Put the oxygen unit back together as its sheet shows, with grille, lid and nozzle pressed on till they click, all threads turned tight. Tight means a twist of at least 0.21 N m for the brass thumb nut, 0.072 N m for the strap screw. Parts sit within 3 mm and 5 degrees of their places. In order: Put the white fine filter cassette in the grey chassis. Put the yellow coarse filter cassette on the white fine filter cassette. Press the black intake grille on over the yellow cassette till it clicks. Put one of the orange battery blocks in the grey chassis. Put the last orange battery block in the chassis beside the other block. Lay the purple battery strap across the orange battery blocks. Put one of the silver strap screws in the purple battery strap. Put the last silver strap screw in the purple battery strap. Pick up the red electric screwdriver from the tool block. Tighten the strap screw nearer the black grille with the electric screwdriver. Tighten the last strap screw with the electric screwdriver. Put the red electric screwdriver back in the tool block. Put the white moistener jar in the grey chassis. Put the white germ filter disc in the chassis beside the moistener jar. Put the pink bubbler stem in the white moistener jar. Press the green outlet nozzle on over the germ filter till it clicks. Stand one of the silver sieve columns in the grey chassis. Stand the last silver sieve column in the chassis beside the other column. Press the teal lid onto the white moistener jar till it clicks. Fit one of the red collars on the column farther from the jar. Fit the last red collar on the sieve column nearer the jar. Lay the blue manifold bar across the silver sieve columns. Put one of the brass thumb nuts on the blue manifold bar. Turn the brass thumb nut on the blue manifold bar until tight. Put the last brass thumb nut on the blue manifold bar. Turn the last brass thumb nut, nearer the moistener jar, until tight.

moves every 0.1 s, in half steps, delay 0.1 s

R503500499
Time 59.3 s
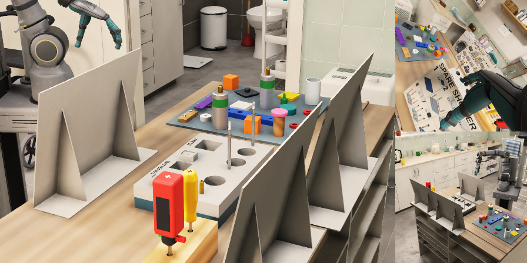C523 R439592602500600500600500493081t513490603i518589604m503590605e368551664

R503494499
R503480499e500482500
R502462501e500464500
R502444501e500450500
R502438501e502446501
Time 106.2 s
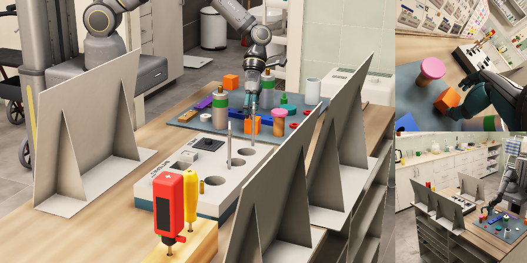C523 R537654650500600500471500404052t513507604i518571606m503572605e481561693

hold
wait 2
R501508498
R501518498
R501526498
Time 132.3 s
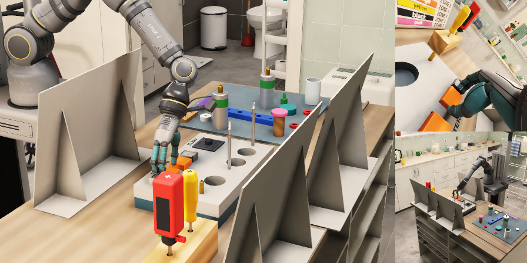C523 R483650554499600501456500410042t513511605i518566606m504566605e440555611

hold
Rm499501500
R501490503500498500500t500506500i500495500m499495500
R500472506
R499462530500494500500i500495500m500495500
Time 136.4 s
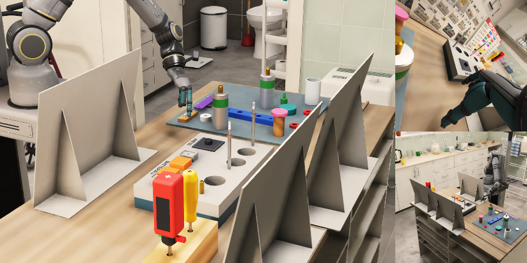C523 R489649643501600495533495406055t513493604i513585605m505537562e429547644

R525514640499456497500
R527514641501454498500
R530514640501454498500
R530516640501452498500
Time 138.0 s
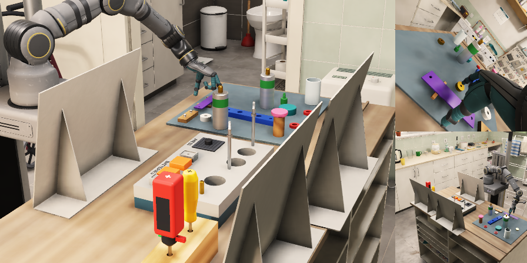C523 R505662710507600496590492457055t513493604i513585605m505537562e435576668

hold
Rt500506500i500491501
Rt500511500i500486501
Rt500511500i500486501
Rt500510500i500490500
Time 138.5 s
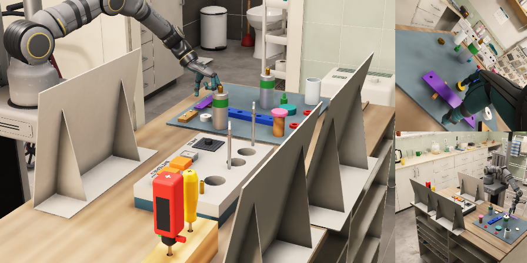C523 R505662710507600496590492457046t513499605i513578605m505537562e435576668

Rt500505500i500496500
Rt500504500i500497500
Rt500503500
hold
Rt500499500
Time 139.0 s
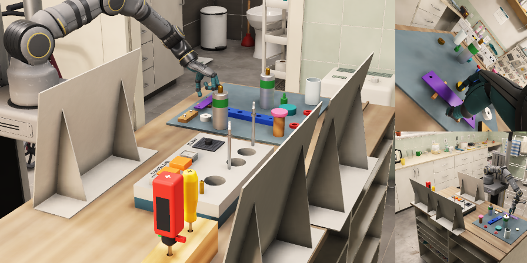C523 R505662710508600496590492457030t513509605i513567606m505537562e435576668

Rt500504499i500495499
Rt500501500i499500500
Rt500504500i500497500
Rt500501500i500502500
hold
Rt500499500
Rt500499500
R501500498
R501508496
R501516496503500499500
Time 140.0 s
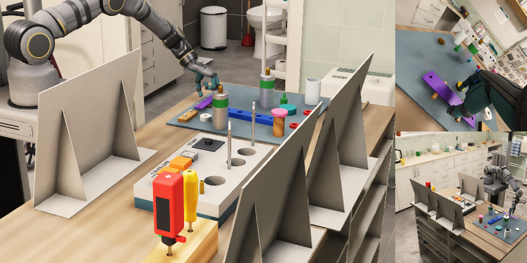C523 R505662710508600496590492457028t513512604i513567605m505537562e435576668

R501522496
R501522496
R501516498
hold
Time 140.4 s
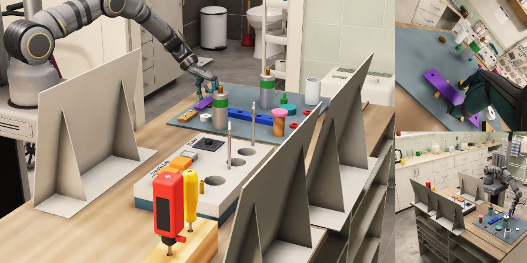C523 R505665710508600497590492457028t513512604i513567605m505537562e435578669

R499502497
Rt500503500i500497500
Rt500505500i500495500
Rt500505500
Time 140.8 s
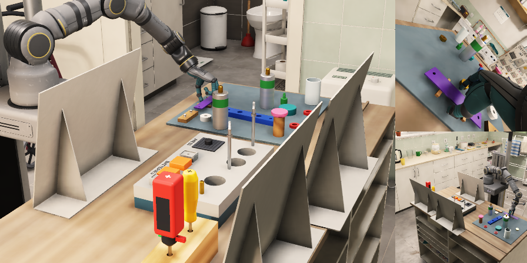C523 R505667710508600497590492457027t513512604i513566605m505537562e435578669

Rt500505500i500495500
Rt500504500i500495500
Rt500504500i500495500
Rt500504500i500495500
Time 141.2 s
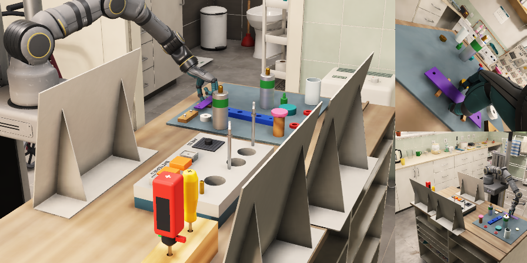C523 R505667709508600497590492457018t513518605i513560605m505537562e435578669

Rt500501500i500499500
Rt500507498i501493498m500500499
Rt501513497i502487497m500500497
Rt501516495i502484495
Rt501515496m500500497
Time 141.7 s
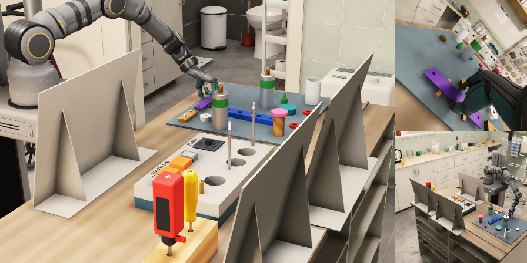C523 R505667709508600497590492457015t513520604i513558605m505537561e435578669

Rt501516496i502484495m500500497
hold
Rm500500497
hold
hold
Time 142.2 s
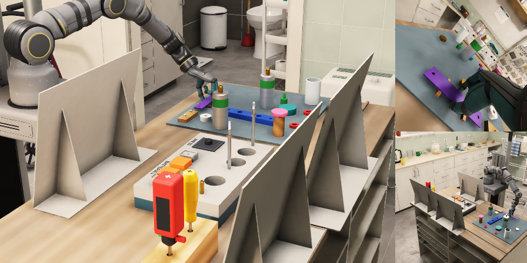C523 R505667709508600497590492457015t513520604i513557605m505537556e435578669

Rm500500498
hold
R501498498
Rm500501498
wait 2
R499474491
R498450482e501458481
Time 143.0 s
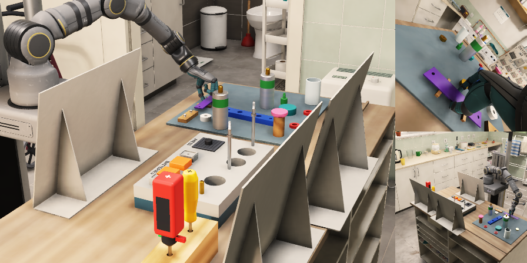C523 R505667709508600497590492457015t513520604i513557605m505538552e435578669

R494428455
R487422422501500503500
R482422397
R481426381500502504500t502517496
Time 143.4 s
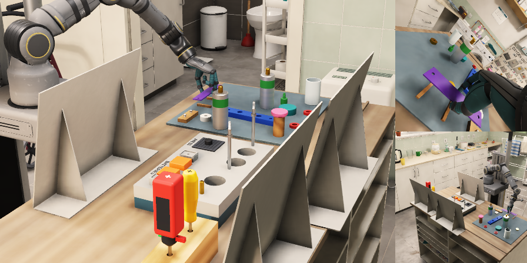C523 R504656702508600498590492457015t513520604i513557605m505538552e435568664

R480432374500502504500
R479438370500502504500
R478444367502502505500
R479448365
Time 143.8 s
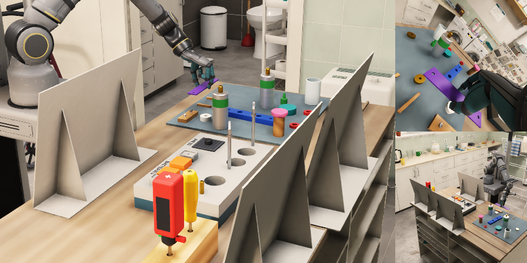C523 R501645682506600498590494456015t513520604i513557605m505538552e429551653

R480452364502502505500
R480456362
R479460359500502504500
R478464361500500504500
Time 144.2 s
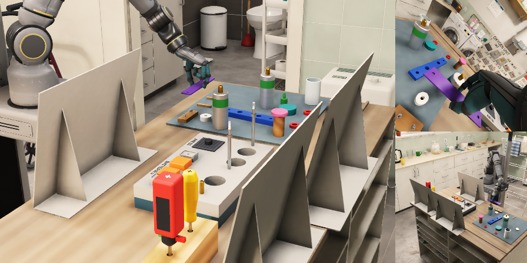C523 R498637660504600500589496455015t513520604i513557605m505538552e421541641

R481468360502500505500
R481472360502500505500
R482476358502502505500
R482480358
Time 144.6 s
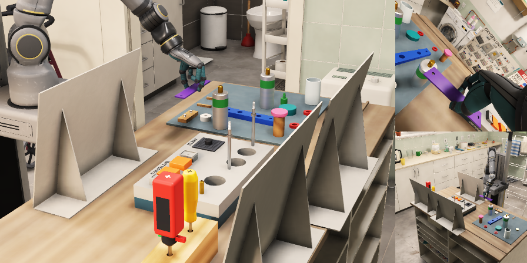C523 R495632638502600501590499455015t513520604i513557605m505538552e413535631

R482486356500502504500
R482490356500500504500
R484496357502500505500
R484500357t503516496
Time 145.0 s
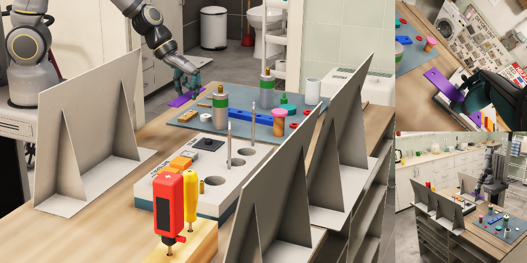C523 R492630615499600502589501455015t513520604i513557605m505538552e408533625

R486506358501500503500
R486512358500500504500
R486520358
R486526358503500503500
